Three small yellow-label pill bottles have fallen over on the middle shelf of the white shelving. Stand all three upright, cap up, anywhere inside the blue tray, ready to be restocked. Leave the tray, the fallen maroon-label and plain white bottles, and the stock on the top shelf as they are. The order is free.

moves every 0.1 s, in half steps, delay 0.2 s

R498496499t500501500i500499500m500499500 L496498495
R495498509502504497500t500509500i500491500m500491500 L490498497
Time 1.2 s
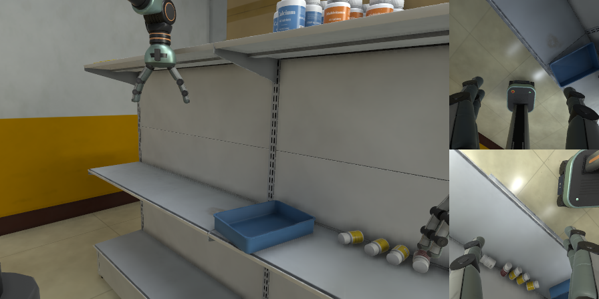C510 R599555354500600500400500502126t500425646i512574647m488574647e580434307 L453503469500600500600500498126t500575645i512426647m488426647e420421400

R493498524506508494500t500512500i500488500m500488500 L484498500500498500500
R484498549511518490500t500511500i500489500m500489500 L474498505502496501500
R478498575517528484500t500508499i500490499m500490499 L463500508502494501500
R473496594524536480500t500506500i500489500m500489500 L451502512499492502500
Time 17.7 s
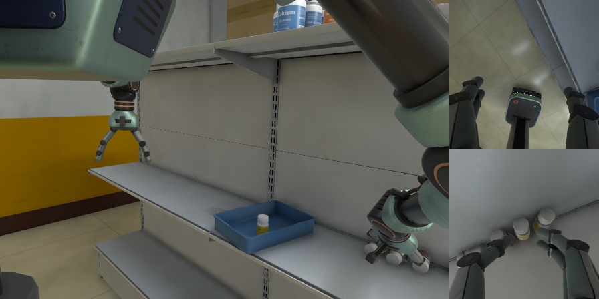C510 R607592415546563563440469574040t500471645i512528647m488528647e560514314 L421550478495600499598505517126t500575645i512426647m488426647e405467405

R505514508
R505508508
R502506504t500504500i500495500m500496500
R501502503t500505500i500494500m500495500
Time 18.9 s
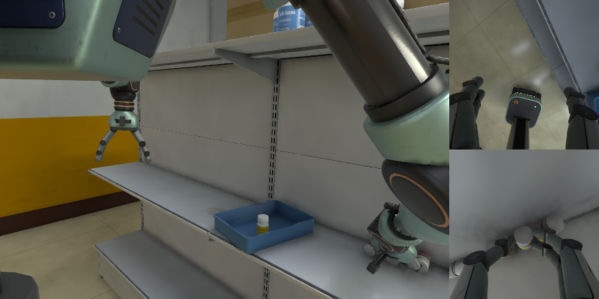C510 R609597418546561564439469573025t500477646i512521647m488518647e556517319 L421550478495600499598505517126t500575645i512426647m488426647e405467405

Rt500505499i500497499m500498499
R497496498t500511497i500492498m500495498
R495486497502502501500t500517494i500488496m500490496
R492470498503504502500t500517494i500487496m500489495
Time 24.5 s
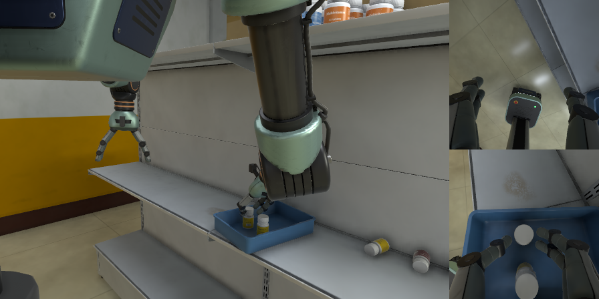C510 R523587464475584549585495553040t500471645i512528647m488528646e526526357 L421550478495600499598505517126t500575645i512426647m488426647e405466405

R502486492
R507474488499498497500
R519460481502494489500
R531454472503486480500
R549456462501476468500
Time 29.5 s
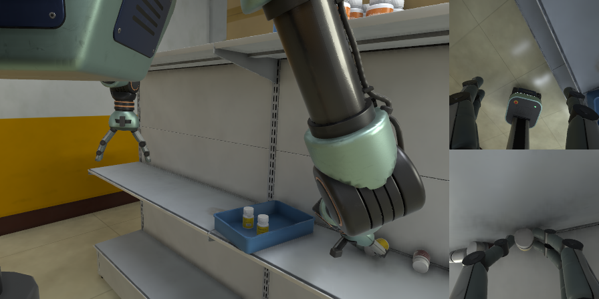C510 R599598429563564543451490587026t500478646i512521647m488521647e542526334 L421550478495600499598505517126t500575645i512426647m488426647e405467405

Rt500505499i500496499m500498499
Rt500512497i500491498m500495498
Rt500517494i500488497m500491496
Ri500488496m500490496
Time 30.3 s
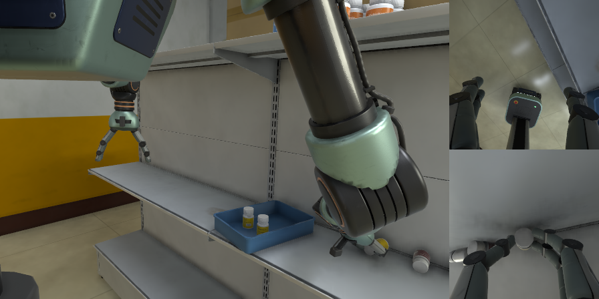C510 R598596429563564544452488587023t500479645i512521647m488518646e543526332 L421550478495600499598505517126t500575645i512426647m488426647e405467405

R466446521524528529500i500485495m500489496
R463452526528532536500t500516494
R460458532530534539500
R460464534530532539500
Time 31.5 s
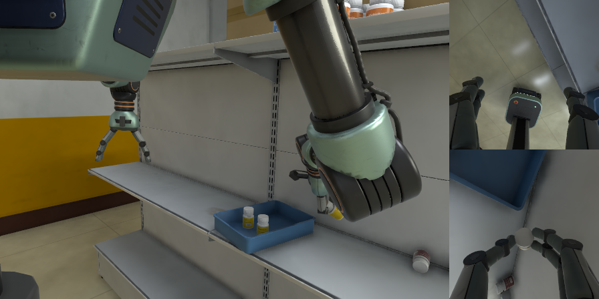C510 R573574449535579550538439570023t500480645i512521647m488518646e544524339 L421550478495600499598505517126t500575645i512426647m488426647e405467405

R448484539524530545500
R450492535522530544500
R453498535520530547500
R457504532517530545500
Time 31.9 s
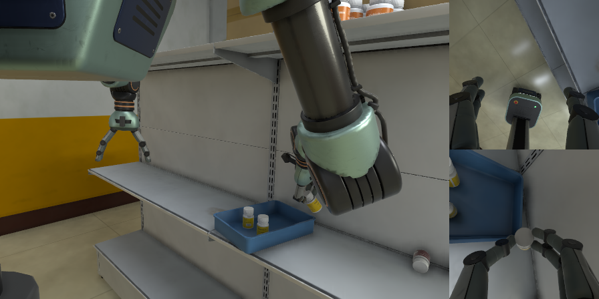C510 R562570458520579558570447548023t500480645i512521647m488518646e542524344 L421550478495600499598505517126t500575645i512426647m488426647e405467405

R459512529514532546500
R462516528513532548500
R466524526511530547500
R469530523509530543500
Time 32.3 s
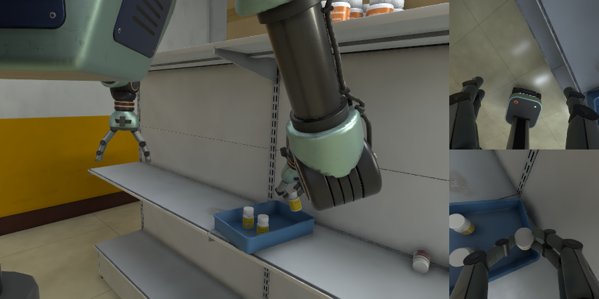C510 R553572465508577563593471524023t500480645i512521647m488518646e538525348 L421550478495600499598505517126t500575645i512426647m488426647e405466405

R476536516505524534500
R483538508504516521500
R492526502503508511500
Ri500484494
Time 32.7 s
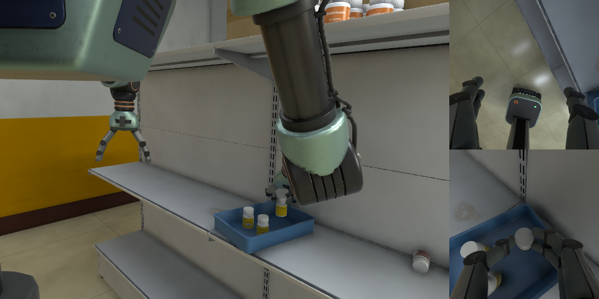C510 R547581470499574567600499503023t500480645i512521647m488518646e534525353 L421550478495600499598505517126t500575645i512426647m488426647e405466405

hold
hold
hold
hold
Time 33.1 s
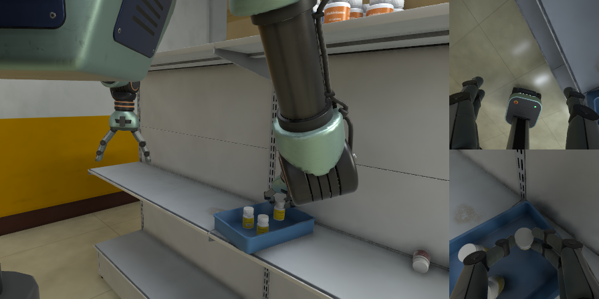C510 R547582470498574567600501502022t500479645i512520647m488518646e533525353 L421550478495600499598505517126t500575645i512426647m488426647e405466405

hold
R498504499498500499500
R498508499
R498512499497500498500
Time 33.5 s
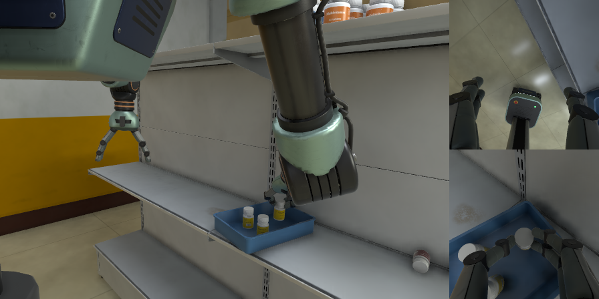C510 R547583470498574567600500502022t500479645i512520647m488518646e533525353 L421550478495600499598505517126t500575645i512426647m488426647e405466405

R498512499497500498500
R498514499495500497500
R498512499t500512496i500488496m500492498
Rt500504499i500496499m500497499
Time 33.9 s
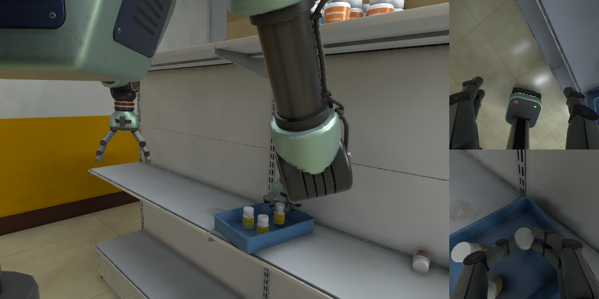C510 R547586470499576565600499502022t500479645i512520647m488518646e532525355 L421550478495600499598505517126t500575645i512426647m488426647e405466405

R499502497t500499500i500501500m500501500
R499500497t500498500i500502500m500502500
Rt500497500i500503500m500503500
Rt500496500i500504500m500504500
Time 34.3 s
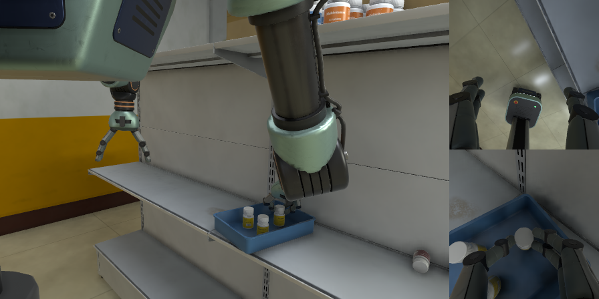C510 R547587470500576565600499502026t500478646i512522647m488519647e531525356 L421550478495600499598505517126t500575645i512426647m488426647e405466405

Rt500494500i500506500m500508500
hold
Ri500503500
hold
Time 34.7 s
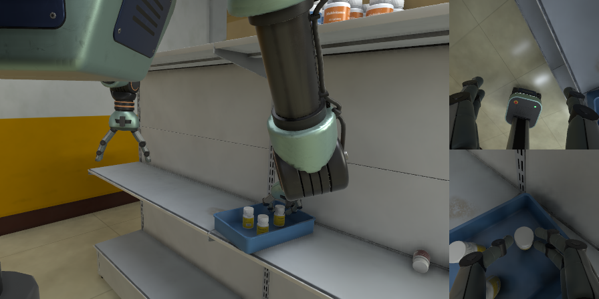C510 R547587470499576564600499502036t500473646i512527647m488525647e531525356 L421550478495600499598505517126t500575645i512426647m488426647e405466405

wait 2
R499488495
R499476490
R499464483503498499500
R495454481505498499500t500496500i500504500m500504500
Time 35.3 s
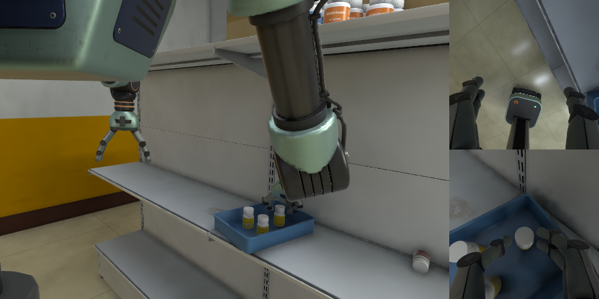C510 R547586470499576564600499502040t500471646i512529647m488528647e532525355 L421550478495600499598505517126t500575645i512426647m488426647e405466405

R485438482512494496500t500488500i500512500m500512500
R473424483519490495500t500488500m500512500
R458414484522488495500
R448414485524488496500
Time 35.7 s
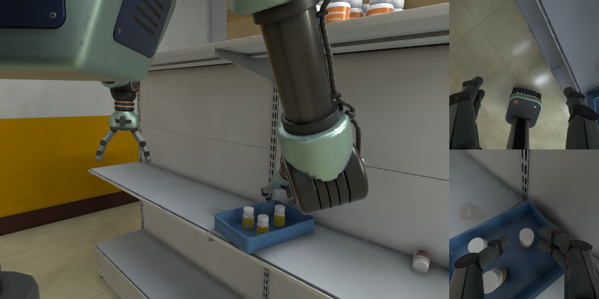C510 R544573466498571570600496506058t500462646i512537647m488537647e535527345 L421550478495600499598505517126t500575645i512426647m488426647e405466405

R443416486525488494500
R446428488524490496500
R456444492518492497500
R469462493513494498500
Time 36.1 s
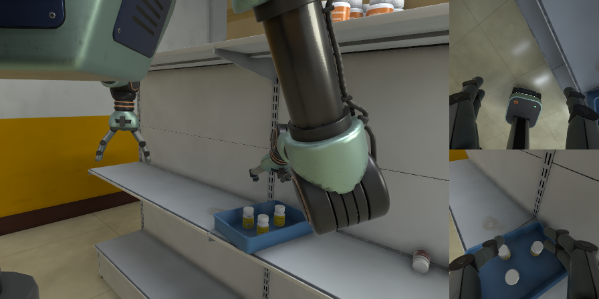C510 R534558464495560580599491513065t500458646i512540647m488540647e535528338 L421550478495600499598505517126t500575645i512426647m488426647e405467405

R484478495
R495492497
hold
hold
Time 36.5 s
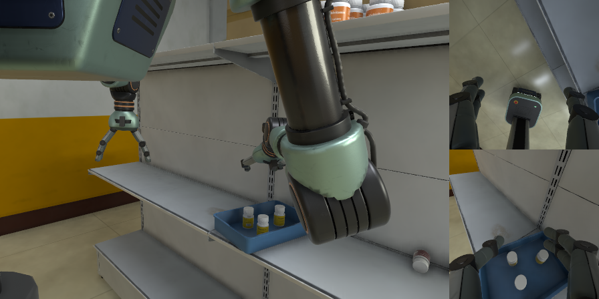C510 R529552463493554584598489515065t500458646i512540647m488540647e534530334 L421550478495600499598505517126t500575645i512426647m488426647e405467405

hold
hold
hold
hold
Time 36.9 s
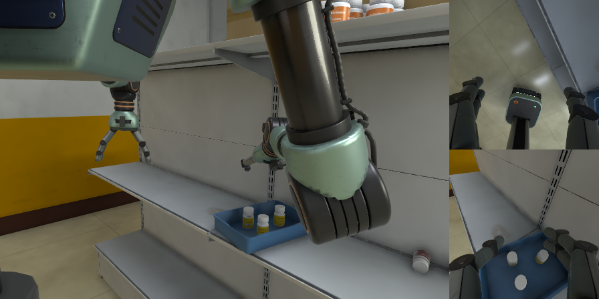C510 R529552463493554584598489515065t500458646i512540647m488540647e534530334 L421550478495600499598505517126t500575645i512426647m488426647e405467405

hold
hold
hold
hold
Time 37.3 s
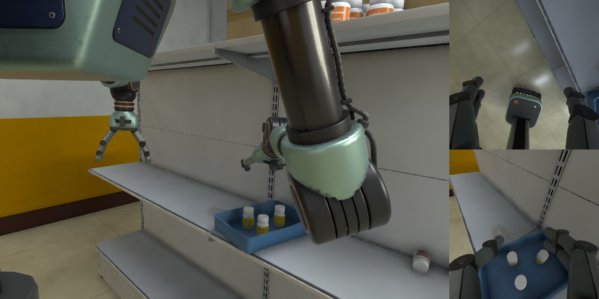C510 R529552463493554584598489515065t500458646i512540647m488540647e534530334 L421550478495600499598505517126t500575645i512426647m488426647e405467405

done
